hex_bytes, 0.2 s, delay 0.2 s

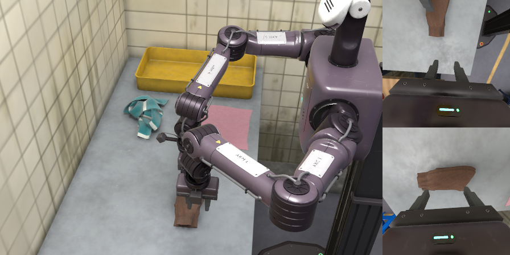R -8 1136 1129, 1 100 0, 18 0 98, 87. L 21 1055 928, 3 98 17, 99 0 -15, 39. Base. Camera 1266, 0 64 77, 100 0 0

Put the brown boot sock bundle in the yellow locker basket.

7F28027F980080080035580180B7FC800800800A4D7F37FE802
